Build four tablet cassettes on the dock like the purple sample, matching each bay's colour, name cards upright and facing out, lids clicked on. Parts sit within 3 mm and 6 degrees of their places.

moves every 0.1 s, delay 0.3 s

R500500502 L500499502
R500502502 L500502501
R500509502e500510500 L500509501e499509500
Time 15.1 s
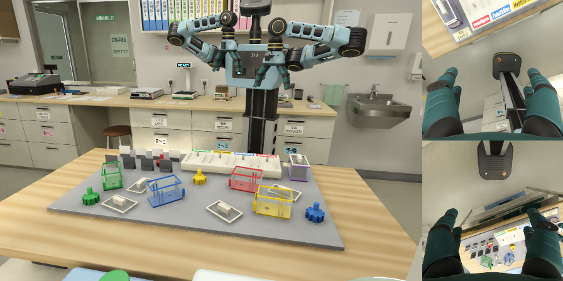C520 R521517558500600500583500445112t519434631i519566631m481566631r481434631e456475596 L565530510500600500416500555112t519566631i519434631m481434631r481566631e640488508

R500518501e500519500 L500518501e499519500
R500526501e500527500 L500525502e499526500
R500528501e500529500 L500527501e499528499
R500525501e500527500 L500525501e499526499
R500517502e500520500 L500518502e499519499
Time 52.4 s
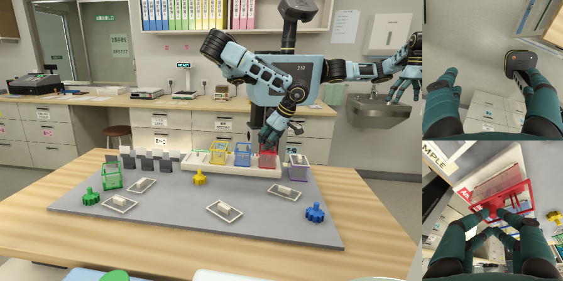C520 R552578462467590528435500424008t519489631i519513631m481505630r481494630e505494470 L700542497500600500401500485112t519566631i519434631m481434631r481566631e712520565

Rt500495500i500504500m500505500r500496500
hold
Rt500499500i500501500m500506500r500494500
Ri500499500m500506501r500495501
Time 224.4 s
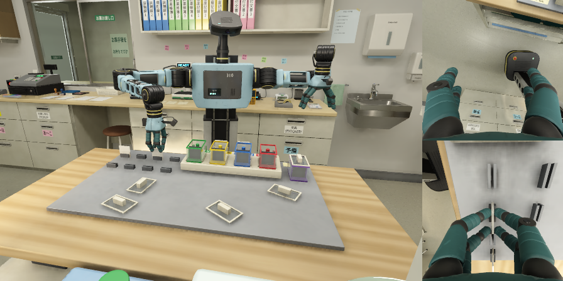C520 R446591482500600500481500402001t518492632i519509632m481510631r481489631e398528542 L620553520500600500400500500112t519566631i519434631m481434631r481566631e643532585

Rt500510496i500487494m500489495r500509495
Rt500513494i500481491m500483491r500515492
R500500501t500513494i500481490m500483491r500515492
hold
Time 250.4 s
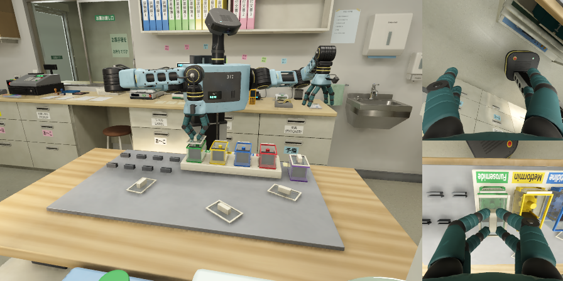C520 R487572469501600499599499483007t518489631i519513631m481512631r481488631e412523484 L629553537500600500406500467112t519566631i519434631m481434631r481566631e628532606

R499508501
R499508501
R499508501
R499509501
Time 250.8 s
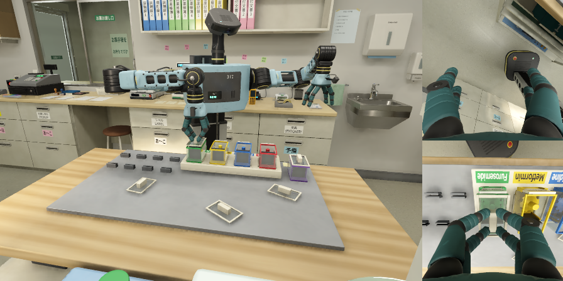C520 R487574468501600500599499483007t518489631i519513631m481512631r481488631e412524484 L629553537500600500406500467112t519566631i519434631m481434631r481566631e628532606

R499512500
R499513500
R499513501
hold
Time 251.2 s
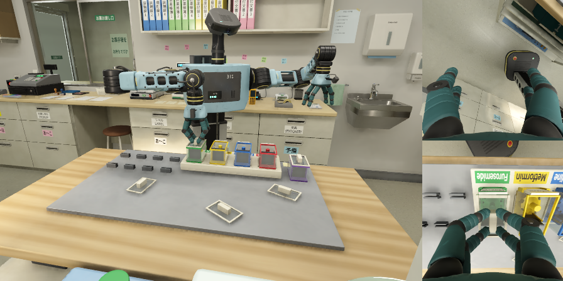C520 R487576469501600500599499483007t518489631i519513631m481512631r481488630e412524484 L629553538500600500406500467112t519566631i519434631m481434631r481566631e628532606

hold
R499508501t500516493i500477488m500476488r500522489
R499504501t500506498i500492497m500492497r500508497
R499500501t500499500i500501500m500501500r500499500
R499498501t500497500i500503500m500503500r500497500
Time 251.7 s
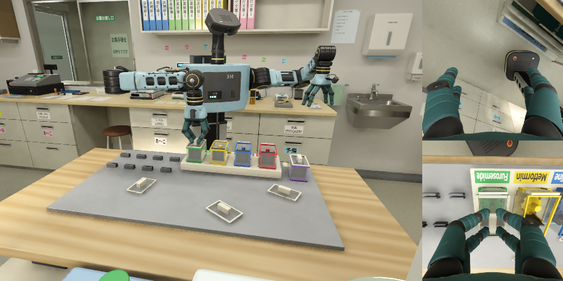C520 R487576468502600500599498483007t518489630i519512630m481512631r481488630e412525484 L629553538500600500406500467112t519566631i519434631m481434631r481566631e628532606

R499498501t500495500i500504500m500505500r500495500
hold
hold
Rt500498500m500502500
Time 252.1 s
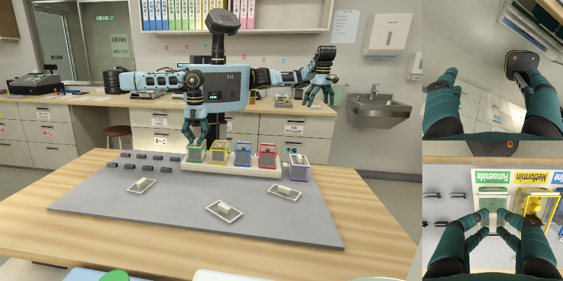C520 R487576468501600500599499483014t518486631i519516631m481515631r481485630e412525484 L629553537500600500406500467112t519566631i519434631m481434631r481566631e628532605

Rt500498500i500501500
R499499500i500501500m500501500r500499500
R499494500r500499501
R498488499i500501500
R492483495500501500500
R484482487500502500500
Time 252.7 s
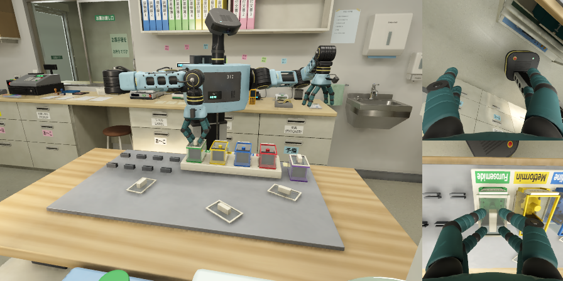C520 R487575468501600500599499483020t518482631i519518631m481518631r481482630e412525484 L629553537500600500406500467112t519566631i519434631m481434631r481566631e628532606

R472487475500504500500
R461495464500505500500
R450503454500506501500
R442511447500507501500e483505517
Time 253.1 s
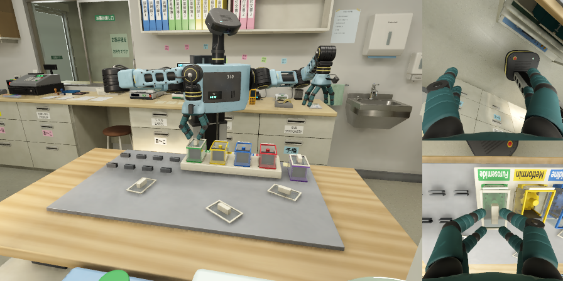C520 R485570466501600500598499482021t518482631i519519631m481519631r481481631e410523485 L629553537500600500406500467112t519566631i519434631m481434631r481566631e628532606

R438524444499507501500e486506515
R438537444499507501500e491507510
R443547449499506501500
R450549455499506502500
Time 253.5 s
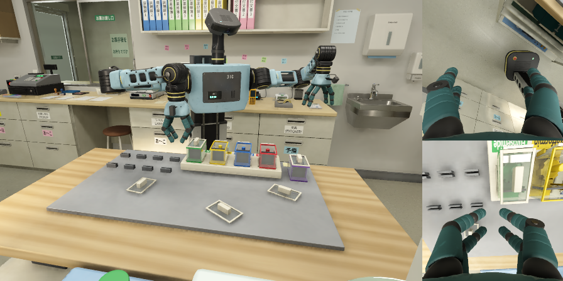C520 R467571449501600501597499474021t518482631i519519631m481519631r481481631e403525492 L629553537500600500406500467112t519566631i519434631m481434631r481566631e628532606

R463541467
R475529478498503501500
R487516489
hold
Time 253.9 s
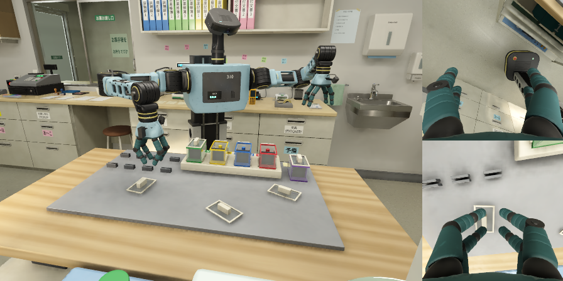C520 R450584434501600502595499468021t518482631i519519631m481519631r481481631e402528493 L628553537500600500406500467112t519566631i519434631m481434631r481566631e628532606

R498501500
hold
hold
R500503501
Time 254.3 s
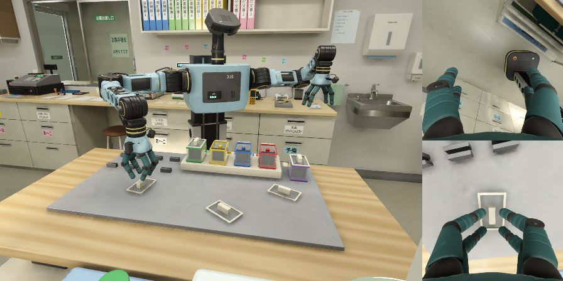C520 R444592428501600500594500466021t518482631i519519631m481519631r481481631e403530492 L628553537500600500406500467112t519566631i519434631m481434631r481566631e628532606

R500507501
R499512501500499500500
R499514501t500504500i500496500m500495500r500505500
R499513501
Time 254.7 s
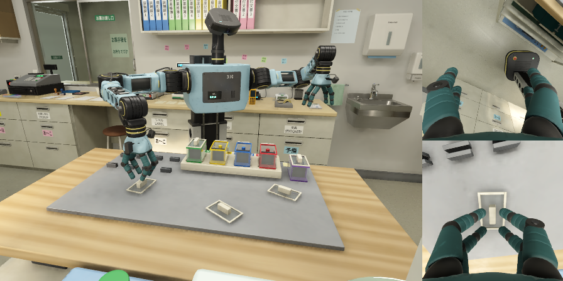C520 R444592428500600500594500466021t518482631i519519631m481519631r481481631e403530492 L628553537500600500406500467112t519566631i519434631m481434631r481566631e628532606

R500510501r500505500
R500506501t500504500i500496500m500495500r500505500
Rt500504500i500496500m500495500r500505500
Rm500501500r500501500
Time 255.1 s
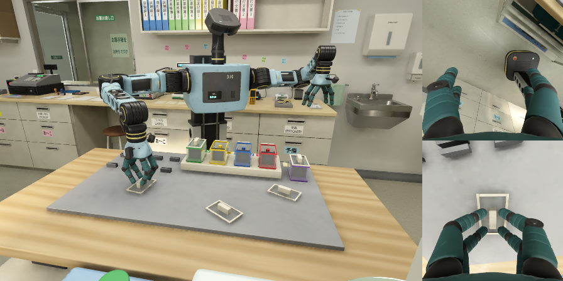C520 R444597428500600500594500466015t518485631i519516631m481515631r481485631e403531492 L628553537500600500406500467112t519566631i519434631m481434631r481566631e628532606

Rt500503499i500495498m500494498r500507497
Rt500510495i500483492m500482491r500519491
Rt500517491i500473485m500471484r500529484
Rt500519490i500471483m500469482r500531482
R500498501t500518491
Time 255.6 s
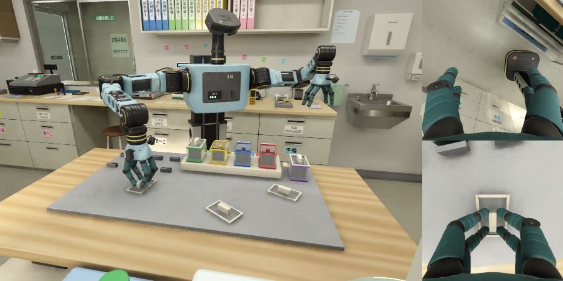C520 R444598428500600500594500466011t518487631i519514631m481514631r481487632e403531492 L628553537500600500406500467112t519566631i519434631m481434631r481566631e628532606

R501492502
R505483504
R517467511500499500500
R532452519500498500500
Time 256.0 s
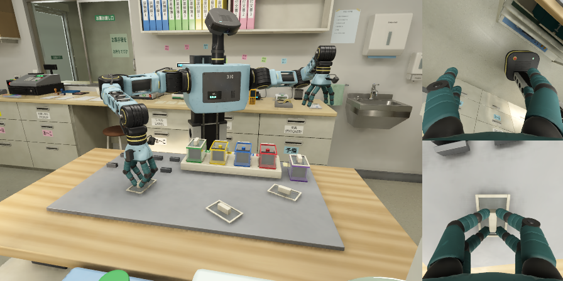C520 R444598428500600500594500466007t518489630i519513630m481512631r481488631e403531492 L628553537500600500406500467112t519566631i519434631m481434631r481566631e628532606

R551441529500496500500
R566439538500495500500e515484485
R576446544500494500500e524480478
R581457547500494500500
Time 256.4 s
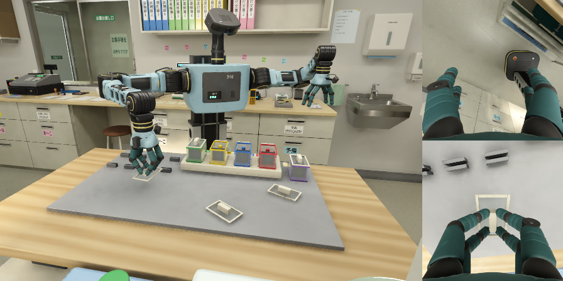C520 R451586432500600500595500468007t518489630i519512630m481512631r481488631e403529492 L628553537500600500406500467112t519566631i519434631m481434631r481566631e628532606

R582473548500494500500
R581487548501494500500
R576498545501494499500
R568505540501495499500
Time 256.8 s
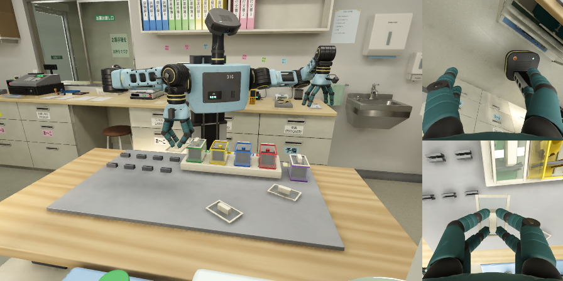C520 R477569446500600499597500474007t518489630i519512630m481512631r481488631e409523486 L629553537500600500406500467112t519566631i519434631m481434631r481566631e628532606

R551511531e540497482
R535515522500498499500
R518513512
hold
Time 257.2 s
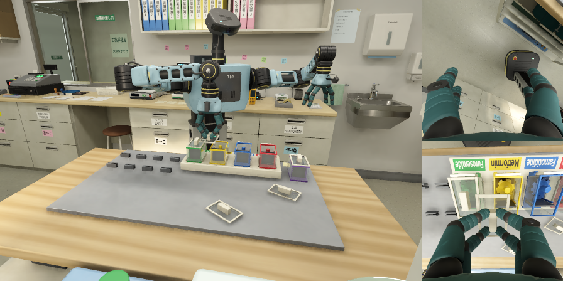C520 R503568460499600499598500480007t518489630i519512630m481512631r481488631e426521476 L629553537500600500406500467112t519566631i519434631m481434631r481566631e628532606

R501502502501499499500
hold
hold
R499503501
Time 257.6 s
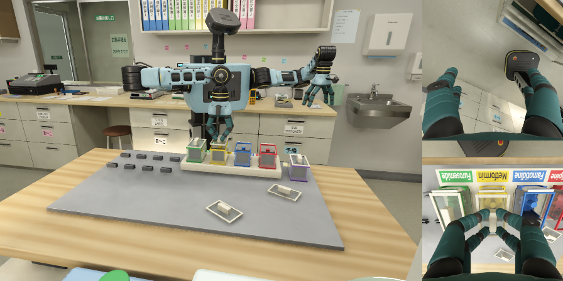C520 R509572464500600499598500482007t518489630i519512630m481512631r481488631e433521473 L629553537500600500406500467112t519566631i519434631m481434631r481566631e628532606

R498506501
R498509501
R498509501
R499508501
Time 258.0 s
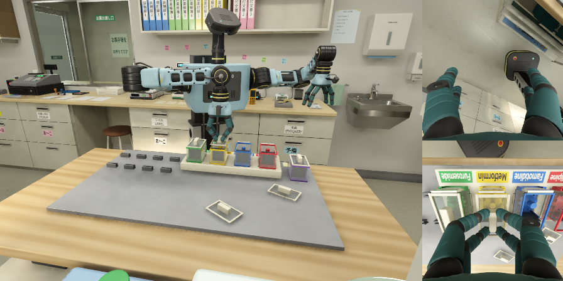C520 R509573464500600499598500482007t518489630i519512630m481512631r481488631e433521473 L629553537500600500406500467112t519566631i519434631m481434631r481566631e628532606

R499508500
R499508500
R499509501
R499511500
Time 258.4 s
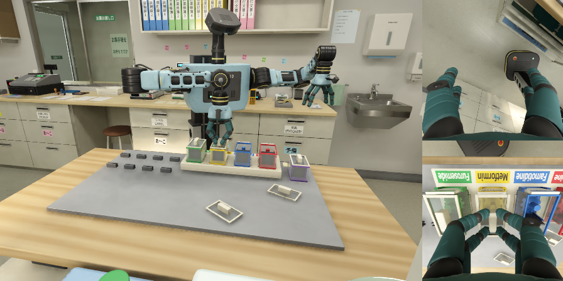C520 R509575464500600499598500482007t518489630i519512630m481512631r481488631e433522473 L629553537500600500406500467112t519566631i519434631m481434631r481566631e628532606

R499513500
R498513500
hold
hold
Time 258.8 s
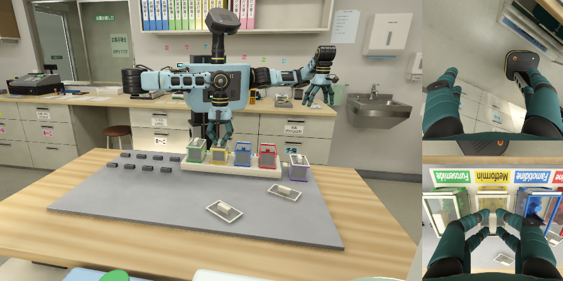C520 R509576464500600499598499482007t518489630i519512630m481512630r481488631e433523473 L629553538500600500406500467112t519566631i519434631m481434631r481566631e628532606

R498508500t500513494i500478489m500477488r500523488
R498504500t500505498i500492497m500492497r500508497
R499500500t500499500i500501500m500501500r500499500
R499498500t500497500i500503500m500503500r500497500
Rt500496500i500503500m500503500r500496500
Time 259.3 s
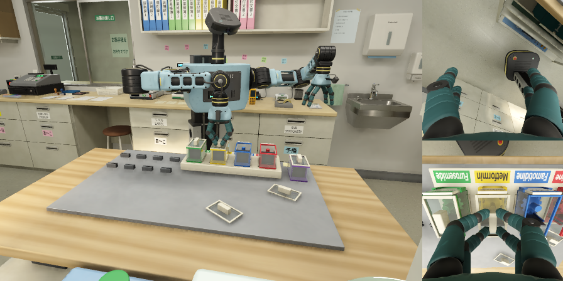C520 R509576464501600499598499482008t518489629i519513630m481512630r481488631e433523473 L629553538500600500406500467112t519566631i519434631m481434631r481566631e628532606

R498498501
hold
Rt500499501i500501501m500503500r500497500
Rt500498501i500502501
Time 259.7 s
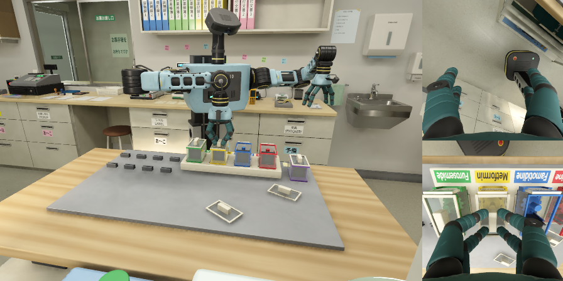C520 R509576464500600499598500482014t518485630i519516630m481515631r481485631e433523473 L629553537500600500406500467112t519566631i519434631m481434631r481566631e628532606

hold
Ri500502500
Rt500499500r500499500
R498500500i500501500
hold
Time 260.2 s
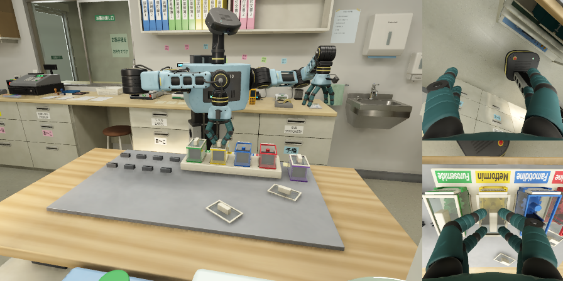C520 R509576464500600499598500482019t518482631i519518631m481518631r481482631e433523473 L629553537500600500406500467112t519566631i519434631m481434631r481566631e628532606

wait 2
R499492501
R499484501
R499478501
R499478501
R499484501
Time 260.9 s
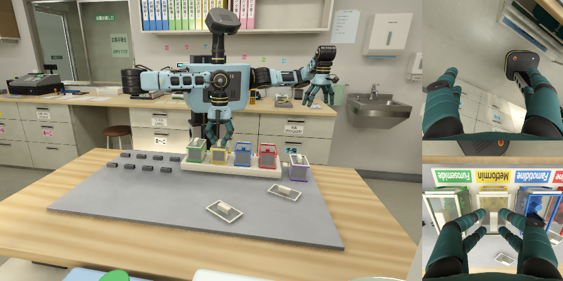C520 R509575464500600499598500482021t518482631i519519631m481519631r481481631e433523473 L629553537500600500406500467112t519566631i519434631m481434631r481566631e628532606

hold
hold
hold
hold
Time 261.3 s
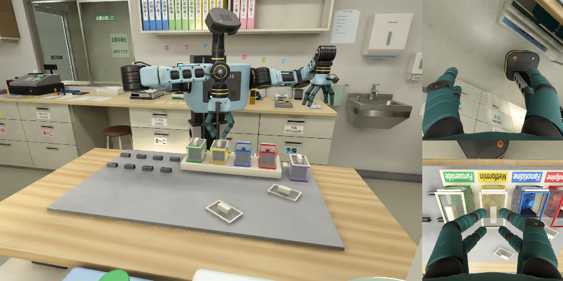C520 R509568464500600499598500482021t518482631i519519631m481519631r481481631e433520473 L629553537500600500406500467112t519566631i519434631m481434631r481566631e628532606

B501502504
B504506517
B508511534
B511516550
B513520560
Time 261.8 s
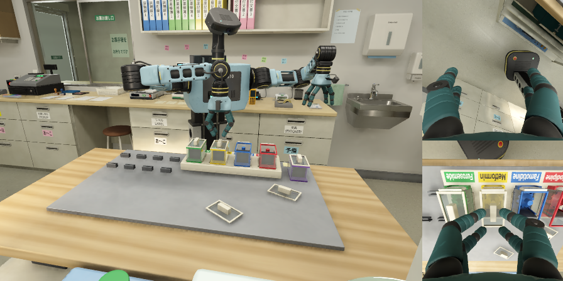C520 R510567464500600499598500483021t518482631i519519631m481519631r481481631e434520473 L629553538500600500406500466112t519566631i519434631m481434631r481566631e628532606

B514522565
B514522563
B513519556
B510514543
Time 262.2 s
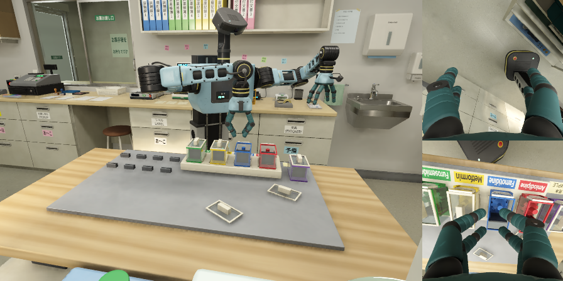C520 R532568464500600500600500496021t518482631i519519631m481519631r481481631e455520462 L640553553500600500411500454112t519566631i519434631m481434631r481566631e630532621

B506509527
hold
hold
hold
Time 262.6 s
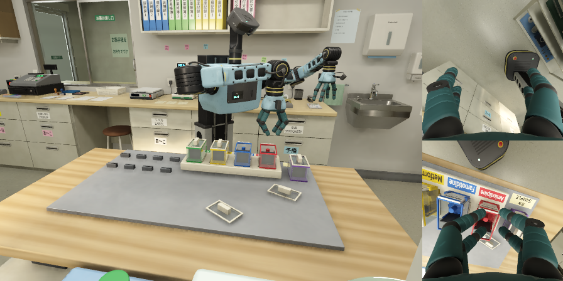C520 R560567468500600499599500513021t518482631i519519631m481519631r481481631e484520453 L652554574499600500420499440112t519566631i519434631m481434631r481566631e630532639

hold
hold
hold
hold
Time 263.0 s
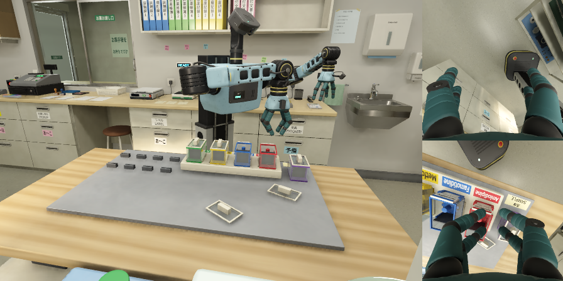C520 R562567469501600499599500514021t518482631i519519631m481519631r481481631e487520453 L652553576500600500421500439112t519566631i519434631m481434631r481566631e630532641

hold
R494500494500499500500
R489500486500497500500
R480500471500493500500
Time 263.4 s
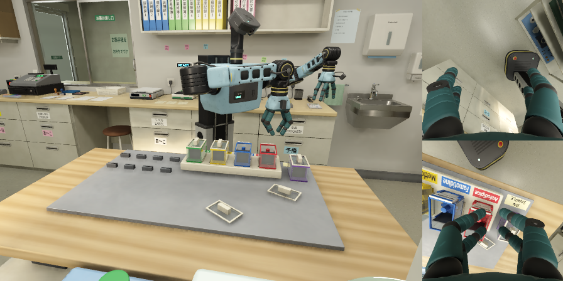C520 R562568469500600499599500515021t518482631i519519631m481519631r481481631e487520453 L652553576500600500421500439112t519566631i519434631m481434631r481566631e630532641

R470499457500489500500
R460499443500486500500
R453500434500484500500
R450503428500483500500e462506508
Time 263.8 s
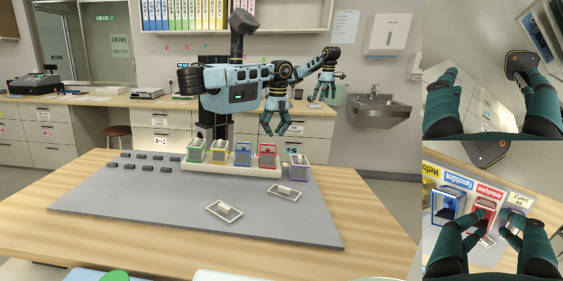C520 R559568465500600500598500518021t518482631i519519631m481519631r481481631e484521453 L652553576500600500421500439112t519566631i519434631m481434631r481566631e630532641

R449508426499482501500e467503509
R449517426499482501500
R449527426499482501500
R448536426499482501500
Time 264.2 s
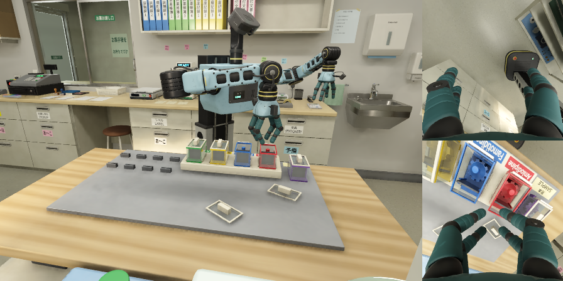C520 R545568443501600501593499535021t518482631i519519631m481519631r481481631e470523455 L652553576500600500421500438112t519566631i519434631m481434631r481566631e630532641

R449541426498483500500
R453542432498484500500
R459539441498486501500
R469530456498489501500
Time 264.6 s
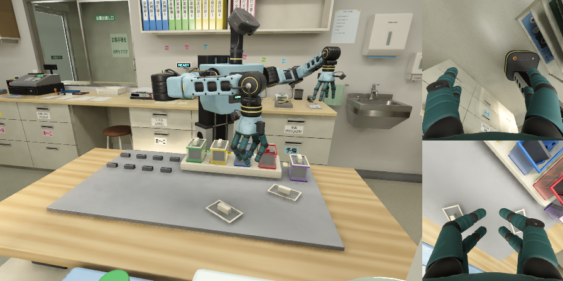C520 R528576417500600501584499555021t518482631i519519631m481519631r481481631e463526457 L652553576500600500421500438112t519566631i519434631m481434631r481566631e630532641

R479520471498493501500
R489511485498496500500
R495504494
hold
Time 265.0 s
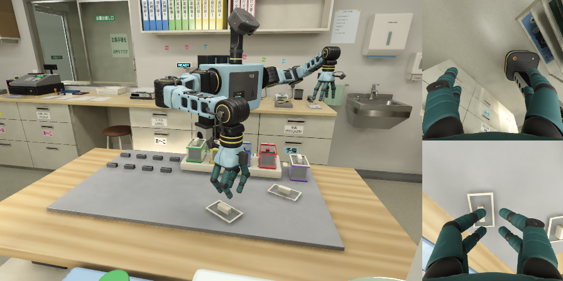C520 R513589396500600501573499568021t518482631i519519631m481519631r481481631e466530456 L652553576500600500421500439112t519566631i519434631m481434631r481566631e630532641

hold
hold
hold
hold
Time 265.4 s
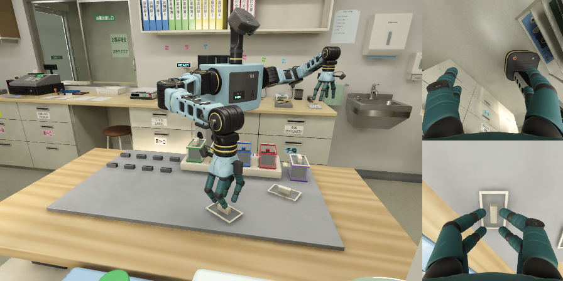C520 R510592392500600500570500571021t518482631i519519631m481519631r481481631e467532455 L652553576500600500421500439112t519566631i519434631m481434631r481566631e630532641

R500499502
R501499502
hold
hold
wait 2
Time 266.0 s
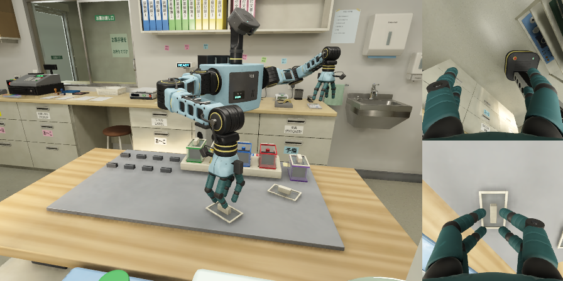C520 R511592392500600500571500571021t518482631i519519631m481519631r481481631e467532455 L652553576500600500421500439112t519566631i519434631m481434631r481566631e630532641

R499503502
R498507503
R498512503
R498514502t500504500i500496500m500496500r500505500e502500498
R499513501e503502499
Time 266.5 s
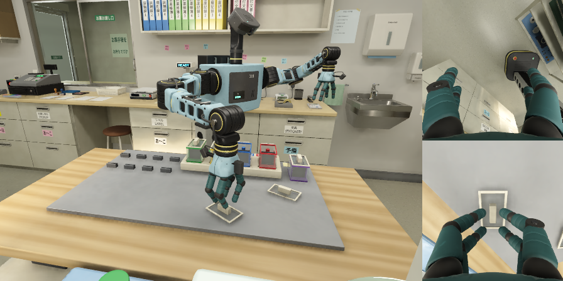C520 R511593393500600500571500571021t518482631i519519631m481519631r481481631e467532456 L652553576500600500421500439112t519566631i519434631m481434631r481566631e630532641

R499510501i500496500e503501498
R499506501500500500500t500504500i500496500m500496500r500505500
Ri500496500m500496500r500505500
Rt500504500i500496500m500496500r500505500
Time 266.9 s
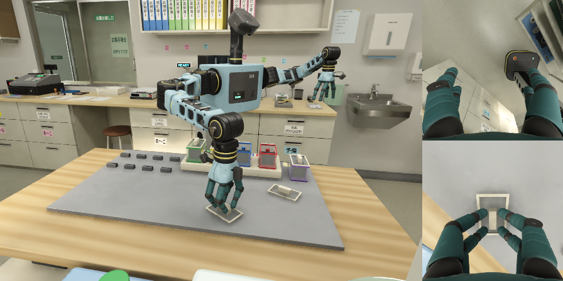C520 R511597393500600500571500571015t518485631i519516631m481516631r481485631e467532456 L652553576500600500421500438112t519566631i519434631m481434631r481566631e630532641

Rt500505498i500490496m500490496r500510496
Rt500513494i500478489m500478489r500522489
Rt500519490i500470482m500470482r500530481
Rr500529482
R500498501
R501493502t500517491
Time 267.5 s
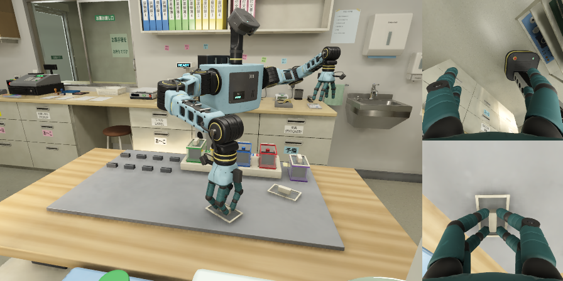C520 R510598393500600500571500571008t518488630i519512630m481513631r481488631e467533455 L652553576500600500421500438112t519566631i519434631m481434631r481566631e630532641

R502485505500502500500
R507472513500505500500
R514460523500510500500
R525451538500517500500
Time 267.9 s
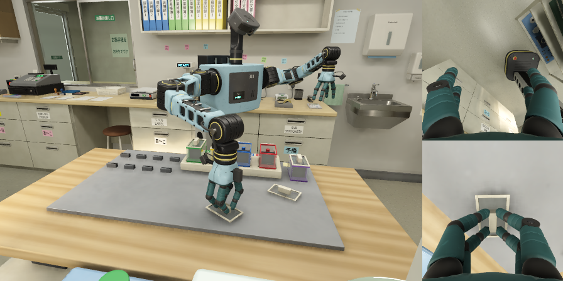C520 R511597393500600500571500571007t518489630i519512630m481513630r481489631e467532455 L652553576500600500421500439112t519566631i519434631m481434631r481566631e630532641

R534448551500522500500
R540454561500527500500
R544463567501529500500e502487500
R546477570501531500500e509490497
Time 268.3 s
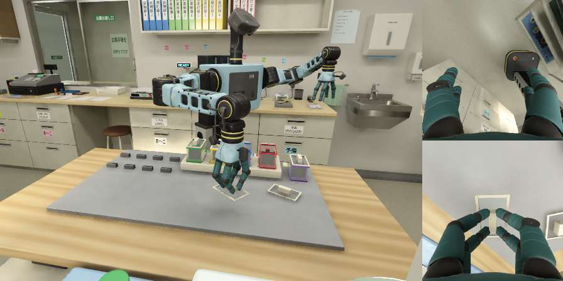C520 R517584402500600499580500560007t518489630i519512630m481512630r481489631e463529457 L652553576500600500421500438112t519566631i519434631m481434631r481566631e630532641

R546488570501531500500
R546496570501531500500
R545499569501531500500
R542500564501528499500
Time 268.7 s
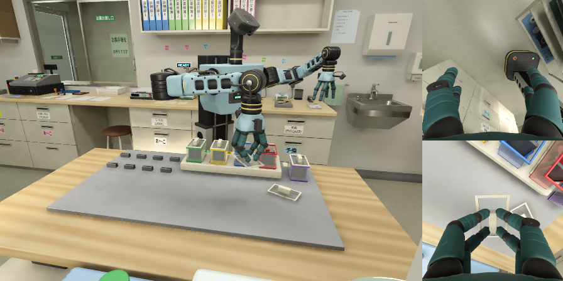C520 R534572427499600498597501525007t518489630i519512630m481512630r481489631e464524457 L652553576500600500421500438112t519566631i519434631m481434631r481566631e630532641

R536500555501524499500
R526500541501518499500e524495496
R517500527501512499500
R508500515
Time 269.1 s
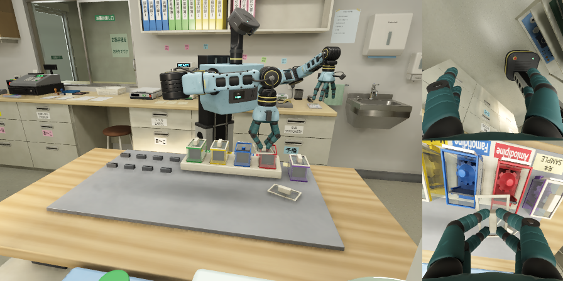C520 R548572447499600498600501495007t518489630i519512630m481512630r481489631e471524455 L652553576500600500421500439112t519566631i519434631m481434631r481566631e630532641

hold
R500500502501501500500
hold
hold
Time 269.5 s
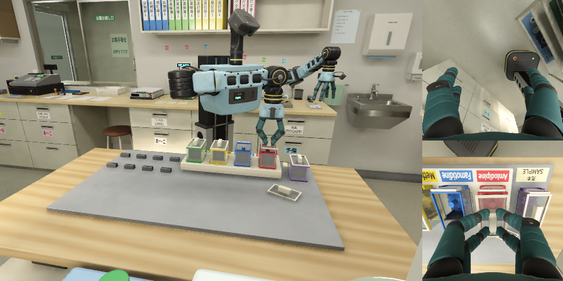C520 R554572456499600499598501482007t518489630i519512630m481512630r481489631e478523453 L652553576500600500421500438112t519566631i519434631m481434631r481566631e630533641

R498503500
R498506500
R498508500
R499508501
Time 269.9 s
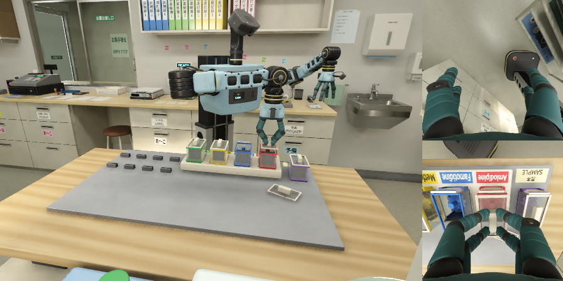C520 R554572456499600500598501481007t518489630i519512630m481512630r481489631e478523453 L652553576500600500421500439112t519566631i519434631m481434631r481566631e630533641

R499508501
R499508501
R499508500
R499509500
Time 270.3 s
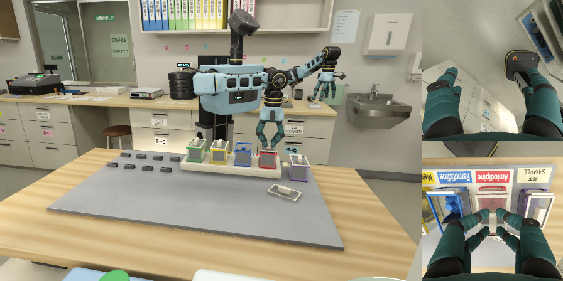C520 R554575456499600500598501481007t518489630i519512630m481512630r481489631e478524453 L652553576500600500421500438112t519566631i519434631m481434631r481566631e630533641

R499511500
R498513500
hold
hold
